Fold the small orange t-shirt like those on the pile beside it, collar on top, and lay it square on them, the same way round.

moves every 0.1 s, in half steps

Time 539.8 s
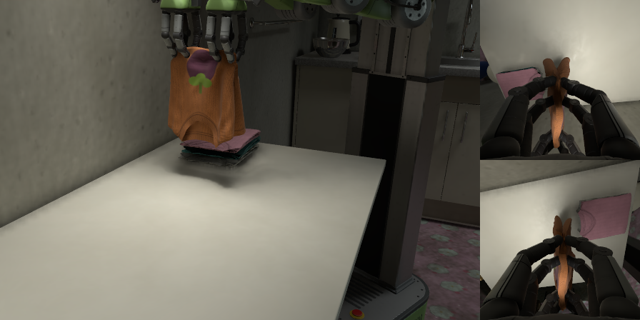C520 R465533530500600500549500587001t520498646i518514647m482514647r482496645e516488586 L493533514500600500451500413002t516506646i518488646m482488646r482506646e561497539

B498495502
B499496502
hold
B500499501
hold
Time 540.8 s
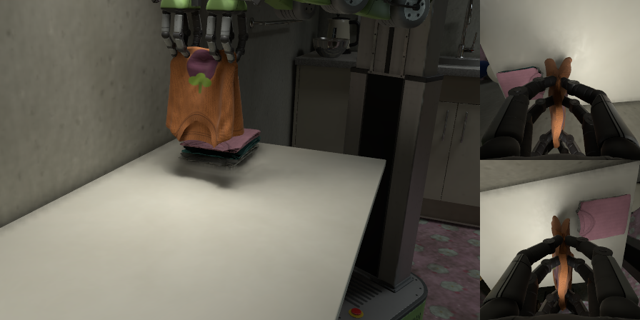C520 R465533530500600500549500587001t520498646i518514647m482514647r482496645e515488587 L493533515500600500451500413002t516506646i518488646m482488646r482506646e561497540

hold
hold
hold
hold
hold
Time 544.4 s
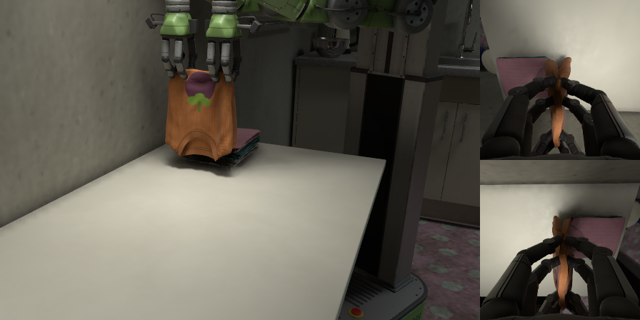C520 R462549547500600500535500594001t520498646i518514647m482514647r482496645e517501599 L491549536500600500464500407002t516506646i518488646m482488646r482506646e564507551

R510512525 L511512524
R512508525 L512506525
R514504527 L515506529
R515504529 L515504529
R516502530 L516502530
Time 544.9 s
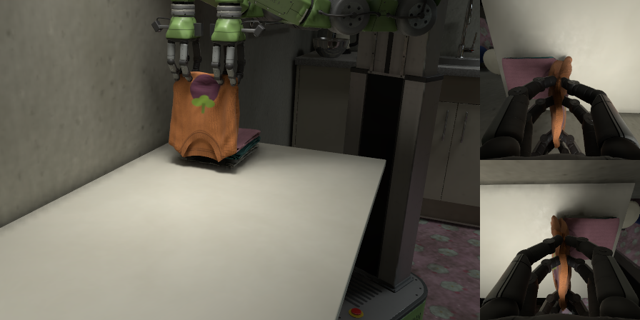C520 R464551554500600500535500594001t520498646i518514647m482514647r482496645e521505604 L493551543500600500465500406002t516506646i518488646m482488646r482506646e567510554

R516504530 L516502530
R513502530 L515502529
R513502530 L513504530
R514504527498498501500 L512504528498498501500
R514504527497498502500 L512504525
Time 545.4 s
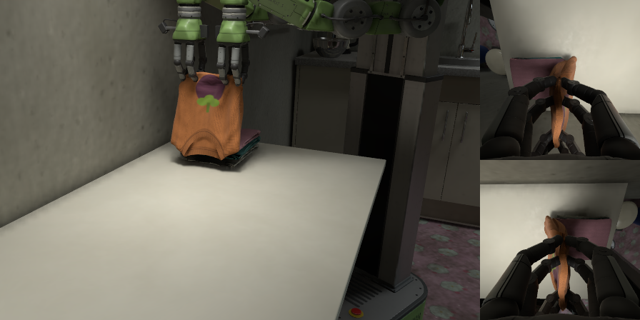C520 R467552562499600499535501594001t520498646i518514647m482514647r482496645e525507610 L496552551500600499465499406002t516506646i518488646m482488646r482506646e570512558

R512502525494500502500 L512502525498500501500e512502514
R512502525494500502500 L512502525498500501500e512500514
R511504524494500502500 L511502524497500502500e509502513
R510504522e512522518 L512504521e510504510
R507500514498500501500 L508500512
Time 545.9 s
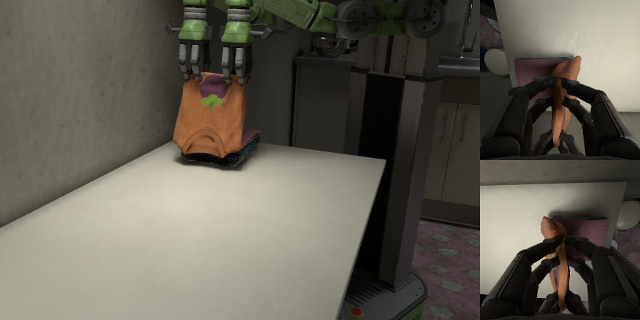C520 R469553568498600494535506593001t520498646i518514647m482514647r482496645e530511616 L498553557499600497465497406002t516506646i518488646m482488646r482506646e573513561

hold
hold
hold
hold
hold
R504498499
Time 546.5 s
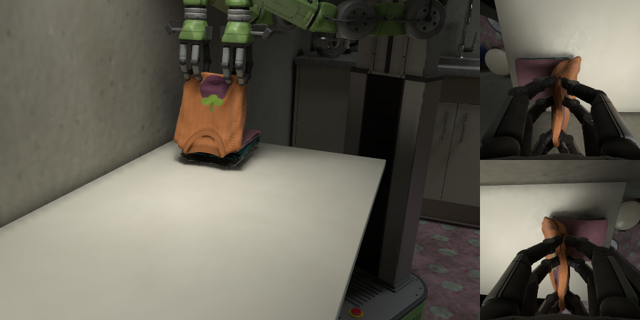C520 R469553568498600494535506593001t520498646i518514647m482514647r482496645e530512616 L498553557499600497465497406002t516506646i518488646m482488646r482506646e573513561

R506498498
L504498499
hold
R503498501498498501500
hold
hold
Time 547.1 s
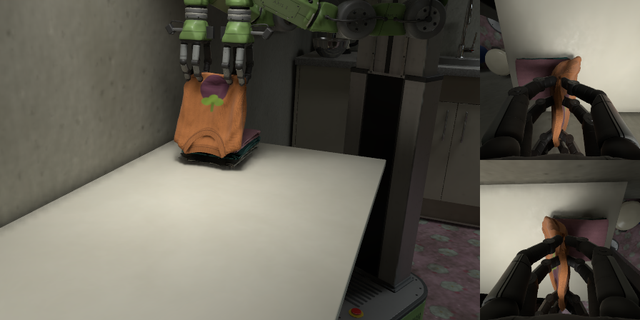C520 R469553568497600493535507594001t520498646i518514647m482514647r482496645e530512616 L499553557499600497465497406002t516506646i518488646m482488646r482506646e573513561

R503498501500500500500
L503498501
hold
R505500504498500501500 L505500504498498501500
R507502510497500502500 L507502510497498499500
R507504514495500503500e508520512 L509506513497500499500e498498504
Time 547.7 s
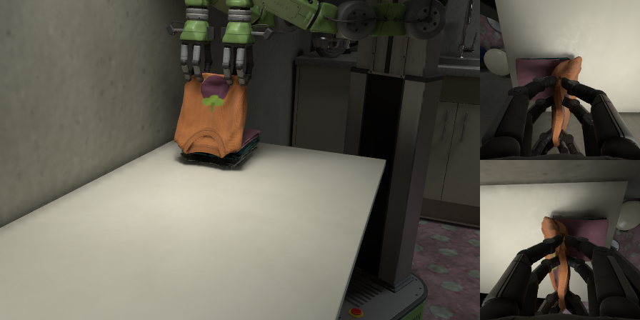C520 R470554569497600492535509593001t520498646i518514647m482514647r482496645e531513617 L499554558499600496465496406002t516506646i518488646m482488646r482506646e574514562

R508506516494498502500e504514507 L510508515e504508507
R510508518496498501500 L511508517498500501500
R511508519495500503500 L510508518497500502500
R511510519495500503500 L509510520
R510514522494500502500 L511514519498498501500
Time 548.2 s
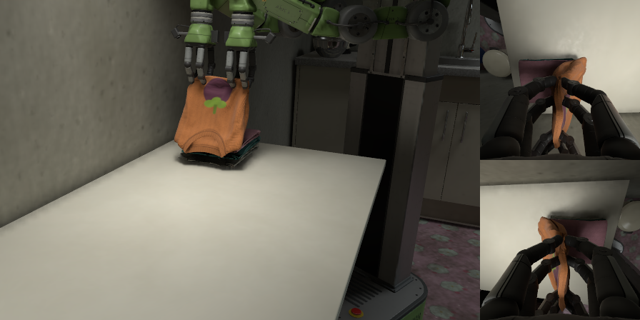C520 R471556574495599487535514593001t520498646i518514647m482514647r482496645e535517622 L501556563498600494465494407002t516506646i518488646m482488646r482506646e576516564

R510514522494500502500 L510512522497498502500
R510514522494500502500 L510516522
R511516524492498503500 L511518524496500501500
R512520525492498503500 L512520525496500501500
R514522527493500504500 L514520527495500503500
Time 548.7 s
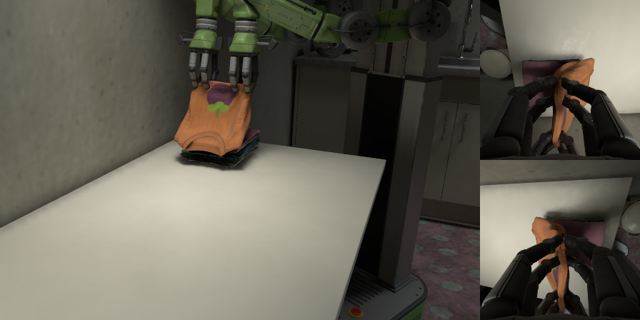C520 R473561580493598481534520592001t520498646i518514647m482514647r482496645e541522628 L503561569497600490465490407002t516506646i518488646m482488646r482506646e578520567

R514522527493500504500 L514522524495500503500
R514524527491500504500 L514524524495500503500
R512526525491500504500 L512526525494500502500
R512528525492500503500 L514528527494498502500
R512530525492500503500 L511528527495498503500
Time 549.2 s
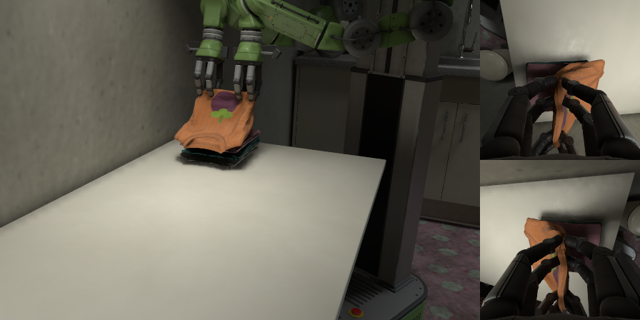C520 R476568586490596474534528590001t520498646i518514647m482513647r482496646e549528633 L505568575495599485466484407002t516506646i518488646m482488646r482506646e582525571

R511530527492500503500 L512530525495500503500
R512530525492500503500 L512530525494500502500
R511530524493500504500 L513530523494500502500
R503498501500500500500 L503498501500500500500
hold
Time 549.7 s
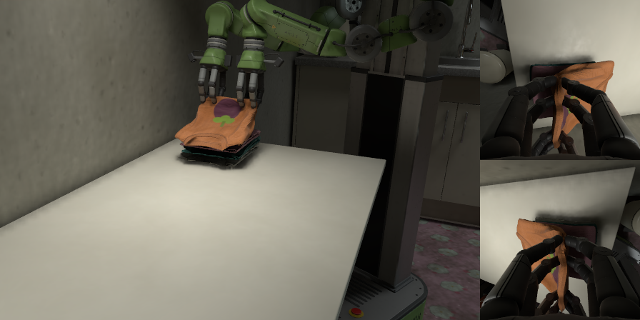C520 R477572590489595470533532589001t520498646i518514647m482513647r482496646e555531636 L507572579494598482466481408002t516506646i518488646m482488646r482506646e584529573

hold
hold
hold
hold
hold
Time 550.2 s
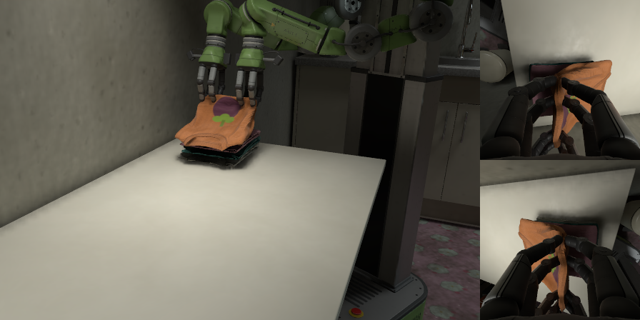C520 R477572590490595470534531589001t520498646i518514647m482513647r482496646e554530636 L507572579494598483465482408002t516506646i518488646m482488646r482506646e584528572

hold
hold
Re497512499 Le500498500
hold
hold
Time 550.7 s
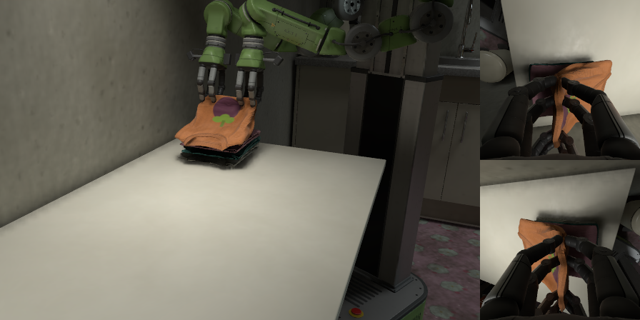C520 R477572590489595471534531589001t520498646i518514647m482513647r482496646e553532636 L507572579494598483465482408002t516506646i518488646m482488646r482506646e584528572

hold
hold
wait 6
R505504504e507490503 L505504504e506494501
R506510508499498503500e507488503 L506510508499500503500e508500502
R508514512e514502507 L508516512498498504500e506500501
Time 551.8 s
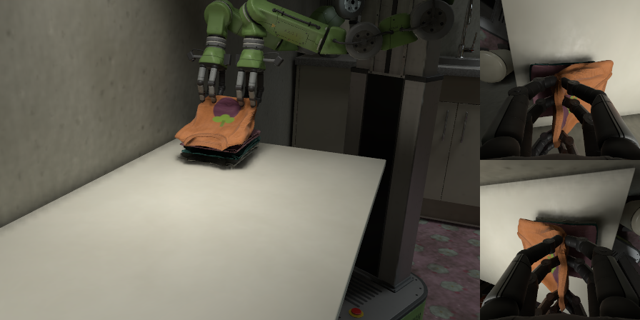C520 R477573590489595470533531589001t520498646i518514647m482513647r482496646e554530636 L507573579494598483465482408002t516506646i518488646m482488646r482506646e584527573

R510518515 L510518515
R510516515498500501500 L508516516497500502500
R508518516 L508520516
R503498501 L503498501
R500490493
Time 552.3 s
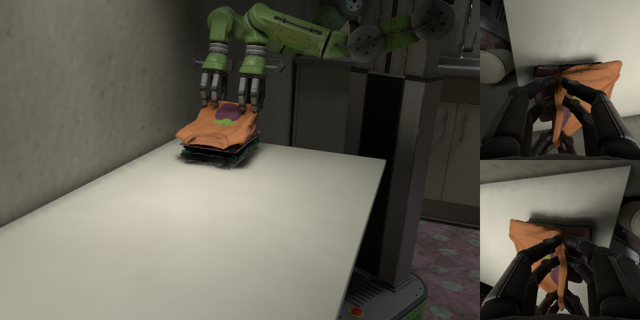C520 R479577593489595470533532589001t520498646i518514647m482513647r482496646e557532637 L508577582493598481466479408002t516506646i518488646m482488646r482506646e586529574

hold
L503500498
hold
hold
hold
R502498499 L502498499
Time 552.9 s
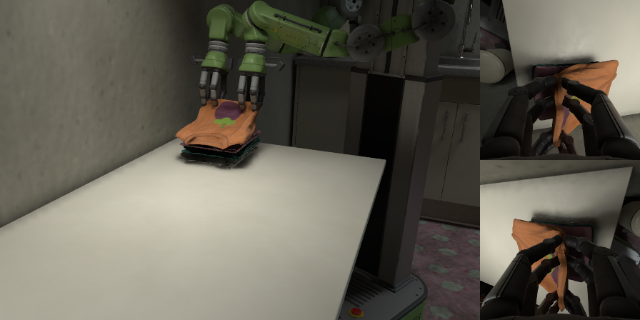C520 R478576593489595470533532589001t520498646i518514647m482513647r482496646e557532637 L508576582493598481466479408002t516506646i518488646m482488646r482506646e586528573

R499498496 L498500497 B498500500
R496498493 L496500493 B496500500
R493498493 L494498492 B493500500
R492498491 L492496491 B492500500
R489498488 L489498488 B490500500
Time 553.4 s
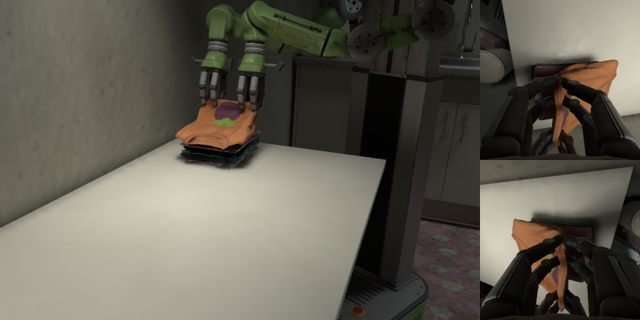C520 R478576592489595470533532589001t520498646i518514647m482513647r482496646e556532638 L508576582493598481466480408002t516506646i518488646m482488646r482506646e586528575

R485498486 L485498486 B488500500
R483498482 L483498482 B487500500
R482498481 L480498482 B486500500
R481498479 L481500479 B485500500
R478498479 L478498479 B484500500
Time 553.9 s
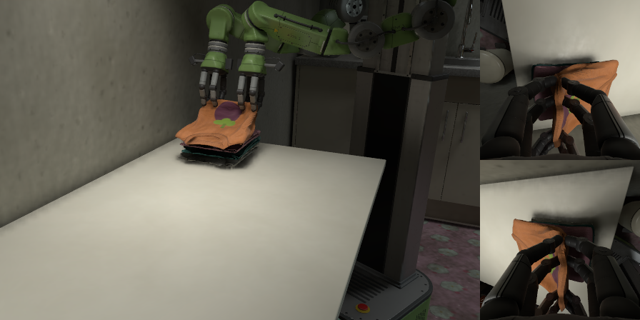C520 R478576592489595470533532589001t520498646i518514647m482513647r482496646e556532640 L508576581493598481466480408002t516506646i518488646m482488646r482506646e587527578

R478496479 L478498479 B483500500
R478496479 L478498479 B483500500
R478498479 L477498477 B483500500
R478498479 L477496477 B484500500
R478498479 L478498479 B484500500
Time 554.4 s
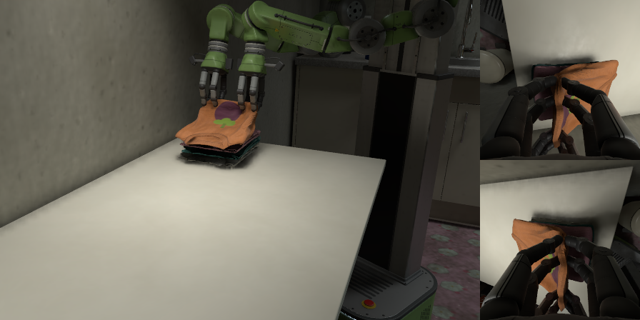C520 R478576592489595470533532589001t520498646i518514647m482513647r482496646e555532642 L508576581493598481466480408002t516506646i518488646m482488646r482506646e588525582

R478498479 L479498480 B484500500
R480498482 L482498481 B485500500
R483498482 L483498482 B486500500
R484496484 L484498484 B488500500
R487498485 L487498485 B489500500
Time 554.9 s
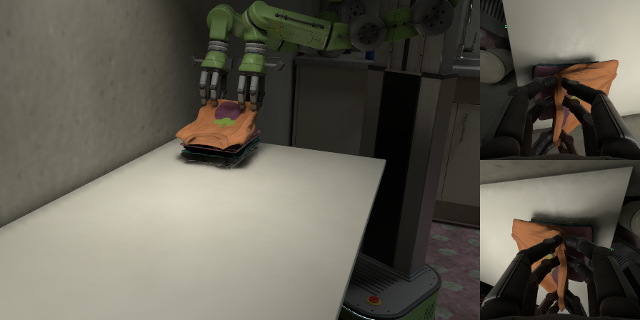C520 R478576593489595470533532589001t520498646i518514647m482513647r482496646e554531643 L508576582493598481466480408002t516506646i518488646m482488646r482506646e589522586

R489498488 L489498488 B491500500
R493500490 L492498491 B493500500
R496498493 L496498493 B495500500
R498498497 L499500496
hold
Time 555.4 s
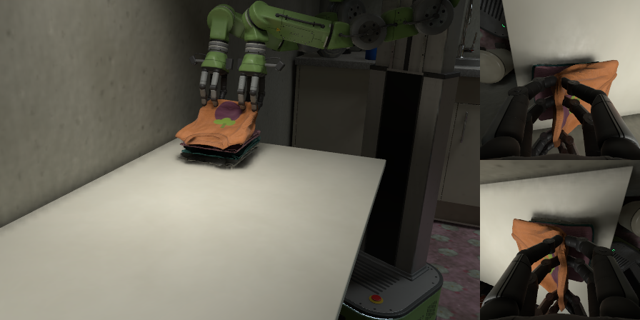C520 R479576593489595470533532589001t520498646i518514647m482513647r482496646e554530644 L508576582493598481466479408002t516506646i518488646m482488646r482506646e589521587

L502498499
hold
hold
hold
hold
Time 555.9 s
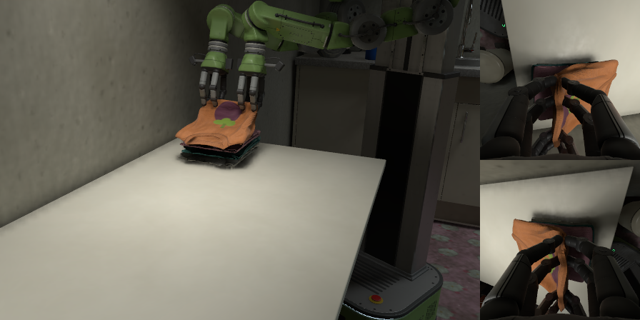C520 R478576592489595470533532589001t520498646i518514647m482513647r482496646e554530644 L508576581493598481466479408002t516506646i518488646m482488646r482506646e589521587

R505504504 L505504504
R506510508498500501500 L507510510498500501500
R508514512 L509514513
R509514513498500501500 L509514513497500502500
R509514513498500501500 L509514513
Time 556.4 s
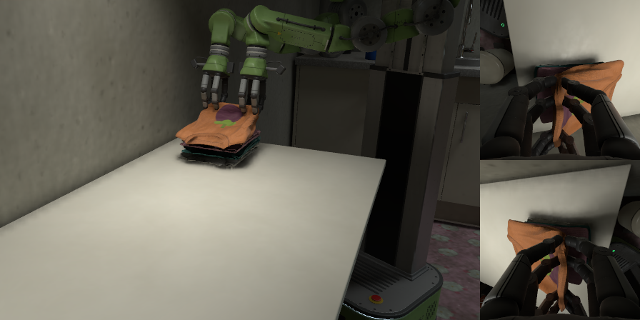C520 R479579595488594469533533588001t520498646i518514647m482513647r482496646e556532646 L509579584492597479466478409002t516506646i518488646m482488646r482506646e591523588

R507516514498500501500 L507516514498498501500
R507518514498500501500 L507518514498498501500
R507520514 L507520514496500501500
R508520512498500501500 L508518512
R508518512 L507518510498500501500
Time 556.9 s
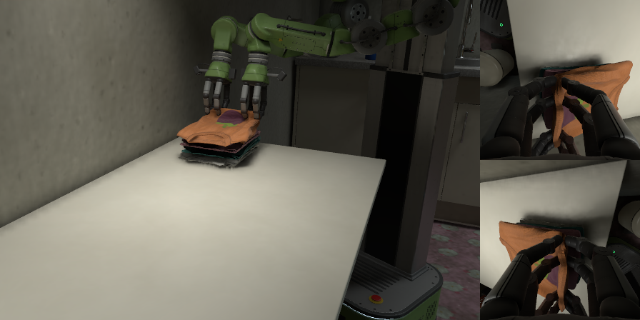C520 R481585598488594468533534588001t520498646i518514647m482513647r482496646e559534648 L510584587492597477466476409002t516506646i518488646m482488646r482506646e592525590

R507516510 L507518510
R506514508 L507516510
R504514507498500501500 L507514507498500501500
R504514507 L506512505
R504512507 L505512504
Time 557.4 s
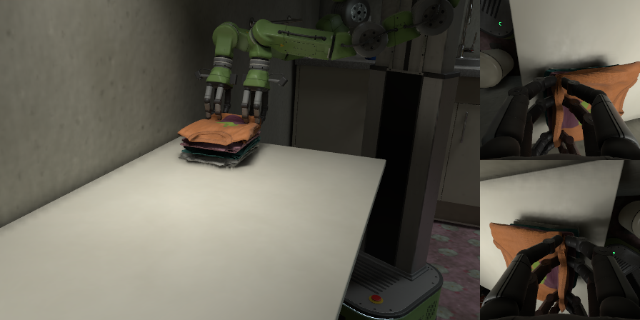C520 R481589600488594467533535588001t520498646i518514647m482513647r482496646e561536649 L511589589491597476466475409002t516506646i518488646m482488646r482506646e593527591

R505510504 L502510503
L504506502
hold
hold
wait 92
R503500501500498500500t498527481i500460474m500458473r500536473 Lt503472482i500538475m500539475r500463472
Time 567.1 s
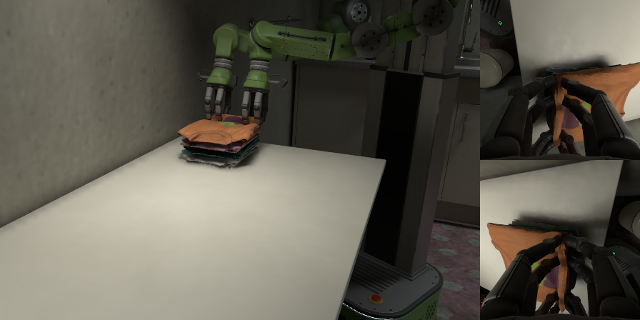C520 R482589601487594467533535588001t520498646i518514647m482513647r482496645e561536649 L511589590491597476466474409002t516506646i518488646m482488646r482506646e593527591

R503498501t499505495i500481490m500480490r500514491 L503500501t502494495i500518491m500518491r500485490
R503496501t499467503i500519502m500520502r500472504 L503498501t502530503i500478503m500478503r500526503
Rt499451501i500543500m500543500r500449501 L503496501t502545502i500455501m500455501r500550501
R503496501t499450500i500551500m500550499r500443499 L504496499t501546501i500447500m500449500r500555499
R503494501t500468497i500534498m500534498r500461497 L503494501t501531497i500466498m500465498r500538497
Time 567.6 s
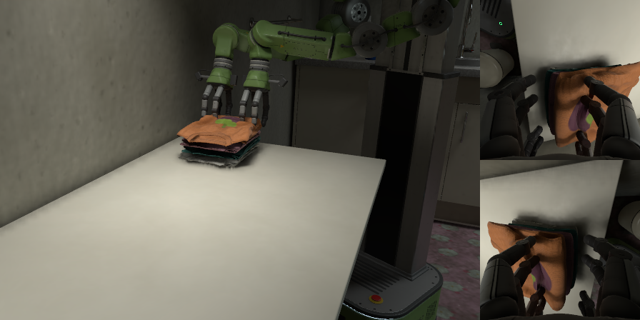C520 R482589601488594467532535588087t518449648i518552648m482552648r482448648e561536649 L511589590491597476466475409088t518551649i518447648m482447648r482552648e593527591

R504494502t500487498i500513498m500513498r500485498 L504494502t500513497i500487498m500487498r500515497
R505494504502500499500r500498500 L505494504i500499500m500499500r500502500
R505494504m500499500r500502500 L505496504m500502500
R505494504 L503496505
R503496505i500499500r500501500 L503496505r500499500
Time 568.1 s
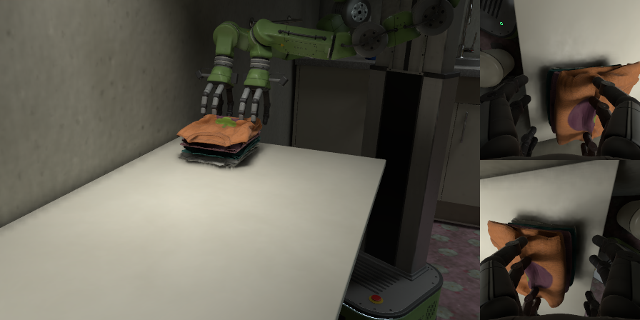C520 R482588602488594467533534588101t519442647i518559646m482558647r482442646e562535649 L511588591491597476466475409101t518558646i518442647m482442647r482558647e593527592

R503496505503500501500 L504496507502500499500
R504496507 L506496505
R506494505502500499500 L506494505502500499500
R506494505502500499500 L505494504
R503494505503500498500 L503494505502500499500
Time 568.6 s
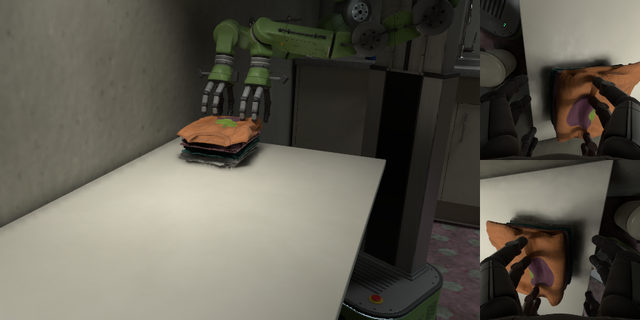C520 R483587603489595469533533589100t519442647i518558646m482558647r482442647e562535650 L512587592492597477466476409101t518558646i518442647m482442647r482558647e593527592

R503492505504500499500 L503492505503500501500
R503488505504500499500 L504490507503500501500
R506486505504500499500 L506486505503500498500
R506484505504500499500 L506484505503500498500
R505482504505500497500 L505480504504500499500
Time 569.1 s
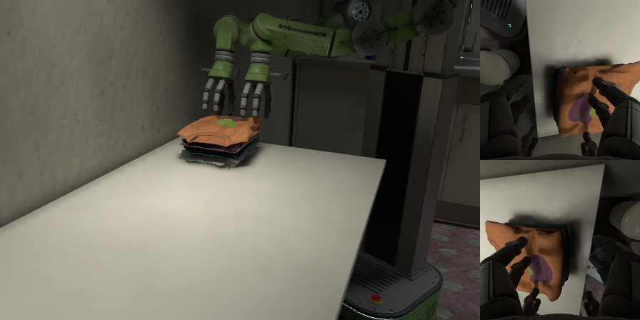C520 R483584605490596473533529590100t519442647i518558646m482558647r482442647e562534649 L513584594493598480466479408101t518558646i518442647m482442647r482558647e593526592

R502480503505500497500 L505482504504500499500
R501478502506500498500 L506478501504500499500
R501476502506500498500 L507476500503500498500
R501470502506500498500 L513472498503500498500
R499468503508500497500 L517470496506500498500
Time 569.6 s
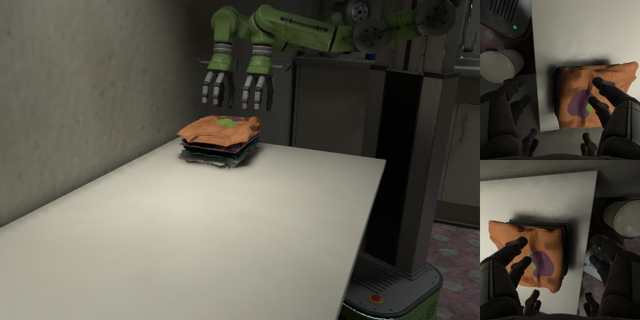C520 R483578606492597478534523591100t519442647i518558646m482558647r482442647e559531648 L514578594494598484465483408101t518558646i518442647m482442647r482558647e593524591

R498466504508500497500 L518468495
R497468502506500498500 L517468493503500498500
R497470502506500498500 L517470493503500498500
R497470499 L517472493503498498500
R497470499504500499500 L514470493503498498500
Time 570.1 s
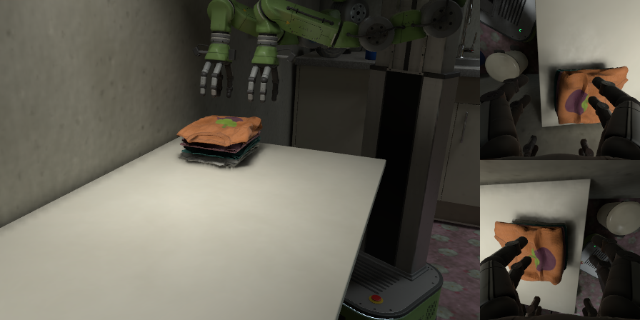C520 R482571606494598483534518592100t519442647i518558646m482558647r482442647e556527646 L518571593495599487466487407101t518558646i518442647m482442647r482558647e596523589

R497470499506500498500 L516470492503500498500
R497470499 L516470492503500498500
R498470497503500498500 L516472492503500498500
R497470495503500498500 L515472490
R495470496504498499500 L514470488503500501500
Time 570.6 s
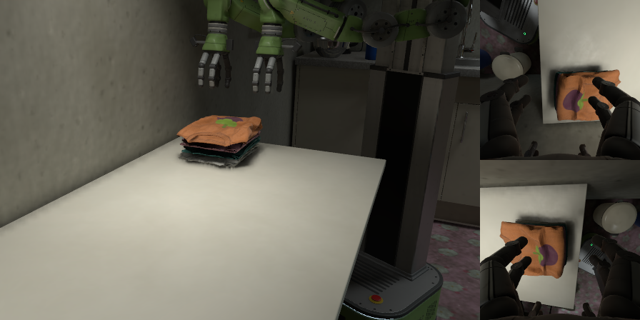C520 R480563606496599487534514593100t519442647i518558646m482558647r482442647e552522644 L521563591497599490466489407101t518558646i518442647m482442647r482558647e598520588

R495470496504500499500 L517470489
R497470495504500499500 L515470487502500499500
R496468493 L515472487503500498500
R496472493502500499500 L513472487
R498482497502500499500 L510482490
